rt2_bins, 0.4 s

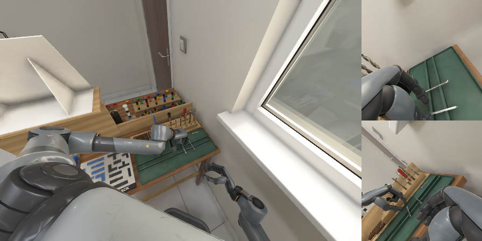R 364 -19 57, -9 98 -17, 99 6 -16, 30, tips 17 23 123, 26 70 125, 6 70 124, -15 70 121. L 481 147 45, 4 -7 -100, -87 49 -7, 2, tips 17 -33 124, 25 -60 125, 6 -43 75, -13 -41 66. Base. Head 20 48. Camera 124 27 666, 63 23 -74, 34 -94 0

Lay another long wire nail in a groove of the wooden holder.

0 128 128 128 128 128 128 173 128 128 128 128 128 128 128 128 128 128 128 128 121 122 114 128 128 128 250 128 128 128 128 128 128 128 128 128 128 128 128 128 128 128 128 128
